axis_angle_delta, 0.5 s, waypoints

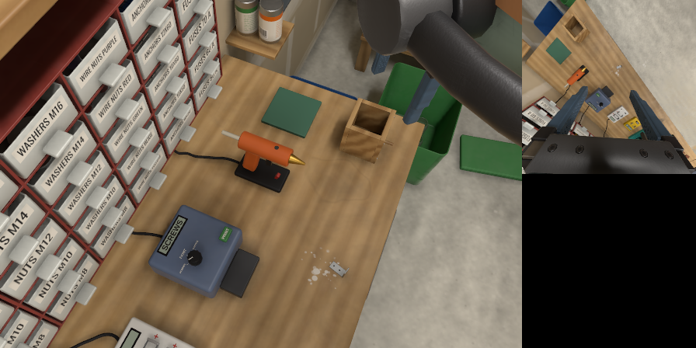R 67 -424 546, 0 0 -100, 0 100 0, 80. Camera 374 -124 1025, -17 -44 -88, -94 35 0

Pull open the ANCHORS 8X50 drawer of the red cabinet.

position: 2.2 -1.3 -2.0; rotation: -0.24 -0.63 -0.74 5.7; gripper: 5.0
